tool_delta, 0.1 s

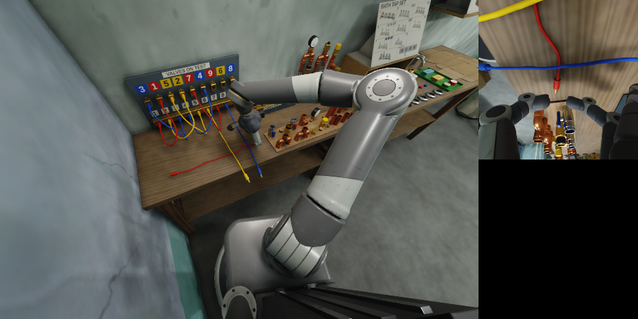R 83 636 564, 28 95 12, -24 -5 97, 27, tips 0 -26 158, 30 125 157, 0 24 160, -30 124 157. Base. Camera 692, 0 83 56, 100 0 0

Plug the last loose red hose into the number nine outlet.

R503500510t500500500i500499500m500500500r500500500 B500500500
